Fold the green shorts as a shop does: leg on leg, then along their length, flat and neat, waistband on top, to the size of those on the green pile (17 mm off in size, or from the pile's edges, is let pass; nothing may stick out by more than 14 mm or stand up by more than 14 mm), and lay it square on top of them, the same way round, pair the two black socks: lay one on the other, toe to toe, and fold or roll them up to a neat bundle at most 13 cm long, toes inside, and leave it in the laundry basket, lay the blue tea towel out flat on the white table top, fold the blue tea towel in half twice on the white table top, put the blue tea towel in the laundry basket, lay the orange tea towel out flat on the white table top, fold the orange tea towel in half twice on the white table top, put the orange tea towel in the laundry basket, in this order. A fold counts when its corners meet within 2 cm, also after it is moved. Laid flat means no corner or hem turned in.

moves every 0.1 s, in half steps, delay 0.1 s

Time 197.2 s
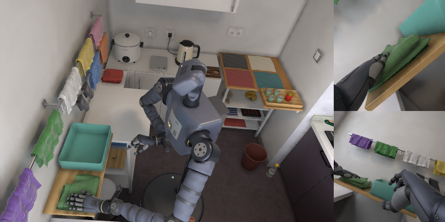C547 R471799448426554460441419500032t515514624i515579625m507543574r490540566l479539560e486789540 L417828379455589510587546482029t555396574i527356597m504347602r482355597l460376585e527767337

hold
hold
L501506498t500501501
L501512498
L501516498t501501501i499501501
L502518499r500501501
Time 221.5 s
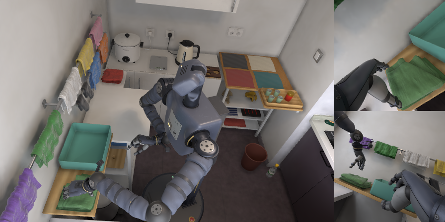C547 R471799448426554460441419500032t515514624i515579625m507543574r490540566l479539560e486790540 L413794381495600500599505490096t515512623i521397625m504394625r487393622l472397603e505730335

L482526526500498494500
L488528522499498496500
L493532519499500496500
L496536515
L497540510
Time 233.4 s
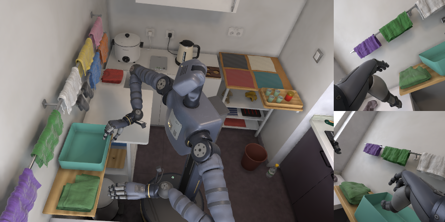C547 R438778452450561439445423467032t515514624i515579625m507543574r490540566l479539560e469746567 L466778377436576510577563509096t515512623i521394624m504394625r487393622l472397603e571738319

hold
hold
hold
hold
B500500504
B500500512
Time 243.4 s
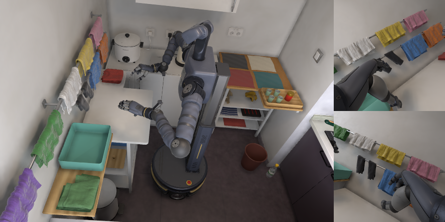C547 R464778591430562465436423492032t515514624i515579625m507543574r490540566l479539560e541745683 L460778511445575536573564476096t515512623i521394624m504394625r487393622l472397603e532737414

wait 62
Ri500499500
R492502500495502496500t500505500i500495500 L501500498
R483504502487504494500
R471506500480506490500t500505500i500495500 L499500498
R462508496474506489500t500504500i500496500 L497500495
R455508492470508488500t500504500 L498500491
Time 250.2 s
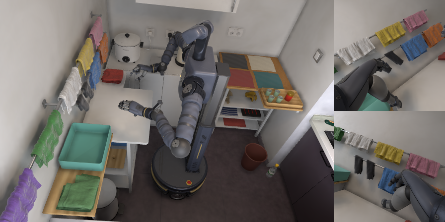C547 R461779591432562461433426500025t515518624i515574625m507543574r490540566l479539560e539746682 L460778511445575536573564476096t515512623i521394624m504394625r487393622l472397603e532737414

R451508489471508486500i500496500m500500499 L499500489
R447508488471510486500t500510498i501489498m500500497r500501498l500500498 L499500489
R448510486469510485500t500502500i500497500m499500500r500501500l500500499 L499500489
R447510483469510485500t500499500i500503500r500500501l500500501e459524474 L497500487
R445510481469508485500i499506501l500500501e458522472 L496502484
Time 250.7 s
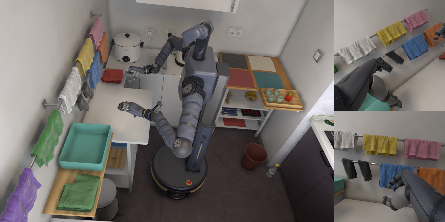C547 R448781588436558449425439525013t515527623i516565624m506543573r490541565l479539558e531754677 L460778508445575536573564476096t515512623i521394624m504394625r487393622l472397603e534735413

R444508478469508485500e460524470 L497502482
R444510476469510485500e462526467 L498502483
R442510476471510486500 L499500481
R440508475471508486500 L499500481
R441508473471508486500 L497500481496504499500
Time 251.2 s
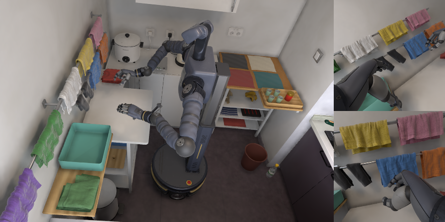C547 R432784581439550439421460546019t515523624i515571625m506543574r490540566l478539559e520760668 L459778504445576536573564476096t515512623i521394624m504394625r487393622l472397603e537731412

R440510471473508486500 L495500480490508499500
R437510464473508486500e454520450 L494500476488510499500
R435510459472508488500e451518445 L497500472488512499500
R434508455474508489500e457524438 L497500472488512499500
R438508456477508487500e469534431 L495502472488510499500
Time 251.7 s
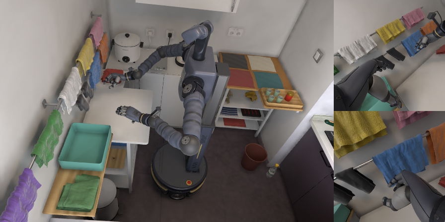C547 R416786572440540431421484559019t515523624i515571625m506543574r490540566l478539559e509766656 L458779497448579534571561466096t515512623i521394624m504394625r487393622l472397603e542726411

R452506464482506491500 L496502476490508499500
R465506476487504494500 L498500483492506498500
R482502489493502496500 L500500492496504499500
hold
R499500502500502500500
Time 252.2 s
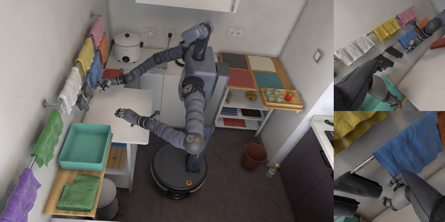C547 R404787563440534428423500564019t515523624i515571625m506543574r490540566l478539559e503771643 L458779492452582531569557456096t515512623i521394624m504394625r487393622l472397603e545722411

hold
hold
hold
hold
hold
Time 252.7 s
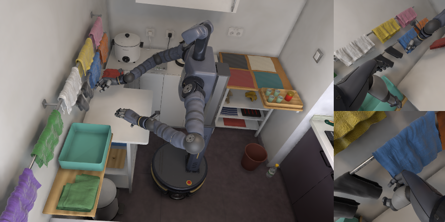C547 R404787563439534428423500564019t515523624i515571625m506543574r490540566l478539559e503771643 L458779492452582531569557456096t515512623i521394624m504394625r487393622l472397603e545722411

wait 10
R494500498
R488500497
R479500492
R475502491
R475500487
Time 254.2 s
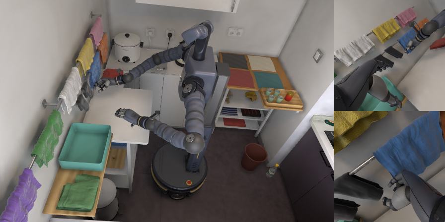C547 R401787562440534428423500564019t515523624i515571625m506543574r490540566l478539559e502771641 L458779492452582531569557456096t515512623i521394624m504394625r487393622l472397603e545722411

R477500485
R484500483
R488502482
R493500479e488496482
R494500478e488496482
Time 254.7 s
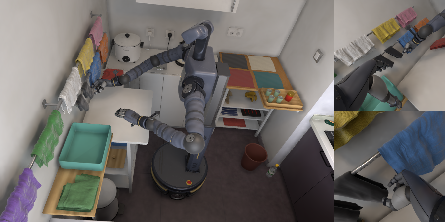C547 R396788558440534428423500564019t515523624i515571625m506543574r490540566l478539559e498771635 L458779492452582531569557456096t515512623i521394624m504394625r487393622l472397603e545722411

R495500474e489500478
R497502474e491502479
R498500477 L500498500
R500500485
R500500492
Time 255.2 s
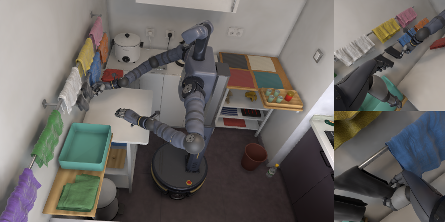C547 R395788551440534428423500564019t515523624i515571625m506543574r490540566l478539559e496771630 L458779492452582531569557457096t515512623i521394624m504394625r487393622l472397603e545722411

R501500498
hold
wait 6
Rt500503500i500496500
Rt500504500i500495500
Ri500494500
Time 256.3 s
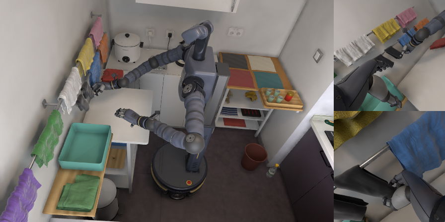C547 R395788551440534428423500564017t515524624i515569626m506543574r490540566l478539559e496771629 L458779492452582531569557456096t515512623i521394624m504394625r487393622l472397603e545722411

Rt500503501i500494500
Rt500503501i500494500
Rt499504500i500494500
Rt500506500i501494500
Rt500506500i501494500
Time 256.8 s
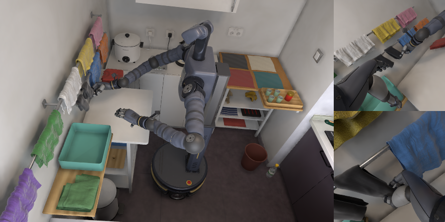C547 R395788551439534428423500564007t515530625i516560626m506543574r490540566l478539559e496771629 L458779492452582531569557456096t515512623i521394624m504394625r487393622l472397603e545722411

Rt500505500i501494500
Rt500506500i501494500
Rt500506500i501494499
Rt500506499i501493498
Rt500506499
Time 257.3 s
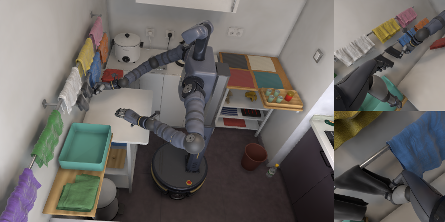C547 R395788551439534428423500564000t515537625i517553626m506543574r490540566l478539559e496771629 L458779492452582531569557456096t515512623i521394624m504394625r487393622l472397603e545722411

Rt499508499
Rt500511497i501490497m501500499r500500499
Rt502520492i503480492m501500497r500500497l501500497
Rt503529487i505471486
Rm500500497r500500497
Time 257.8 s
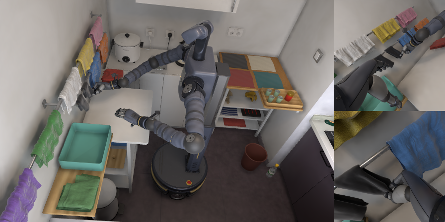C547 R395788551439534428423500564000t515538625i517552626m506543573r490540565l479539559e496771629 L458779492452582531569557456096t515512623i521394624m504394625r487393622l472397603e545722411

Rm500500497r500500497l501500497
Rm500500497
Rm500500497r500500497
Rm500500497r500500497l500500498
Rm500500497l500500498
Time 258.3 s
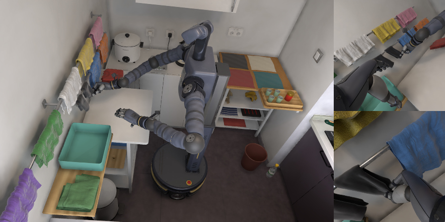C547 R395788551439534428423500564000t515539625i517552626m507543568r490540561l479539555e496771629 L458779492452582531569557456096t515512623i521394624m504394625r487393622l472397603e545722411

Rm500500497r500501497l500501498
hold
Rm500501498l500501499
Rr500501499l500501499
Rm500501499
Rm500501499r499501499l500501499
Rr499501499
Rr499502499
hold
Rr500501500
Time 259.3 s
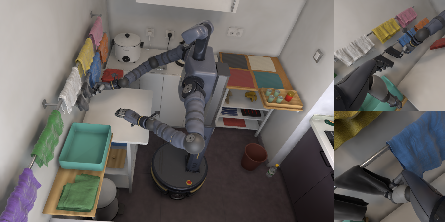C547 R395788551439534428423500564000t515539625i517552626m507545563r490543556l478542551e496771629 L458779492452582531569557456096t515512623i521394624m504394625r487393622l472397603e545722411

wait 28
R512498503503504497500
R525496507506508493500
R539496511511514489500
R548496513514518485500
R554494515515520483500e499496504
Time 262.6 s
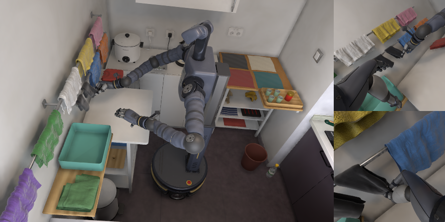C547 R401787553437542435429500570000t515539625i517552626m507545563r490543556l478542551e496771630 L458779492452582531569557456096t515512623i521394624m504394625r487393622l472397603e545722411

R552494514515520483500e496494501
R544494514518516486500
R538494513522508489500
R532492513526496497500
R527494514529486502500
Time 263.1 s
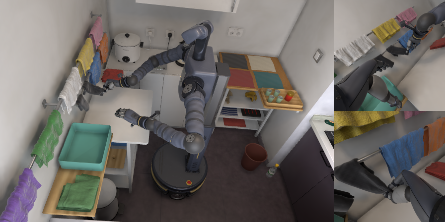C547 R413786557435559452438495578000t515539625i517552626m507545563r490543556l478542551e496771631 L458779492452582531569557457096t515512623i521394624m504394625r487393622l472397603e545722411

R525494515530482504500
R523492515530482504500e499476535
R520492512528480504500e497472532
R518492511528480504500
R518492511530480504500
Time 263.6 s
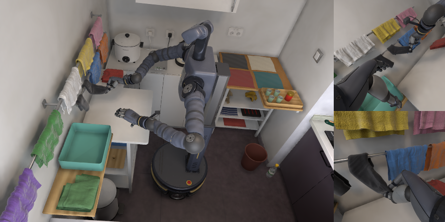C547 R419785561440569459426473562000t515539625i517552626m507545563r490543556l478542551e496765639 L458779492452582531569557456096t515512623i521394624m504394625r487393622l472397603e545722411

R518492511529482506500
R516490511528482506500
R514490510528480504500
R514490510528480504500e497468526
R516492509528482504500e497468524
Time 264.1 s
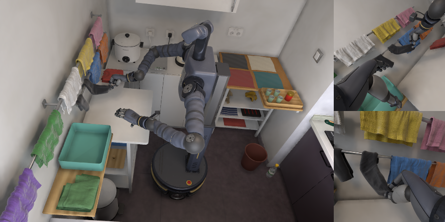C547 R423783564443576468419456539000t515539625i517552626m507545563r490543556l478542551e497760646 L458779492452582531569557456096t515512623i521394624m504394625r487393622l472397603e545722411

R516490509528482504500
R517488507530480504500
R519490507530480504500
R521488506528480506500
R523490506528482506500
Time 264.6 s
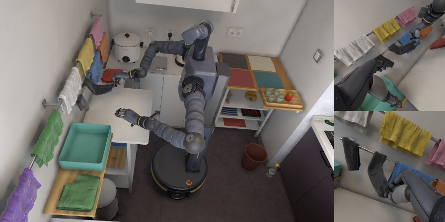C547 R428780567445581480417446511000t514539625i517552626m507545563r490543556l478542551e496752652 L458779492452582531569557456096t515512623i521394624m504394625r487393622l472397603e545722411

R526488503528482504500e498468516
R529488502526482503500
R531486502520484503500
R541486503512486501500
R549484503504490501500
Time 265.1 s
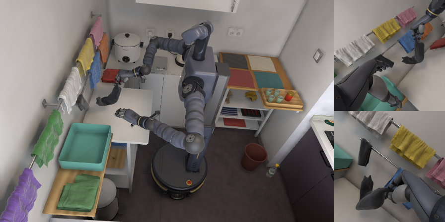C547 R436777568444582489419443485000t514539625i517552626m507545563r490543556l478542551e497745657 L458779492452582531569557456096t515512623i521394624m504394625r487393622l472397603e545722411

R557480503500490500500e517490519
R560480502500490500500e517488521
R560480502500490500500e517486521
R556482501500490500500
R548484501500488500500
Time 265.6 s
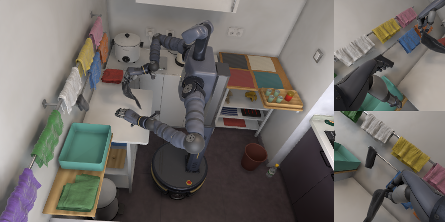C547 R451772569445582484421443477000t514539625i517552626m507545563r490543556l478542551e502742663 L458779492452582531569557456096t515512623i521394624m504394625r487393622l472397603e545722411

R540486497501484498500
R532488490501476498500
R524490482498468499500
R520492474498466499500
R515492469500468500500
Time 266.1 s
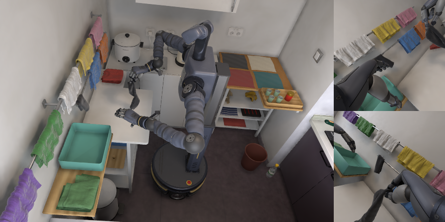C547 R460769566450582473428443461000t514539625i517552626m507545563r490543556l478542551e507739669 L458779492452582531569557456096t515512623i521394624m504394625r487393622l472397603e545722411

R510494472500474500500e499482504
R506496479500482500500e496484501
R503498490500490500500
hold
R500500500
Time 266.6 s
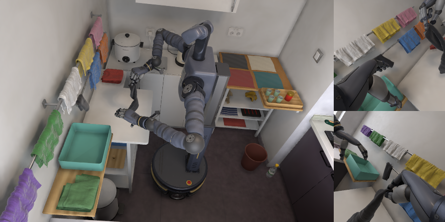C547 R463768560455582465436443449000t514539625i517552626m507545563r490543556l478542551e508735670 L458779492452582531569557457096t515512623i521394624m504394625r487393622l472397603e545722411

hold
hold
hold
hold
hold
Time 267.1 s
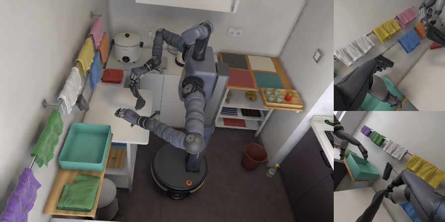C547 R462768560455582465436443449000t514539625i517552626m507545563r490543556l478542551e508735670 L458779492452582531569557456096t515512623i521394624m504394625r487393622l472397603e545722411

hold
hold
hold
hold
hold
